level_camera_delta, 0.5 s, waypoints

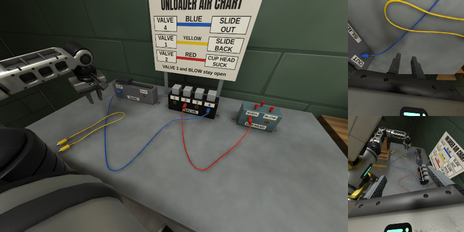R 255 -96 96, -76 45 46, 28 -41 87, 110. L -355 292 477, -24 94 23, -68 1 -73, 28. Base. Head 35 39. Camera 387, 0 63 77, 100 0 0

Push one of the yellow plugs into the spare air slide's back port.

R500500500 L479504393498397497500 B500500500
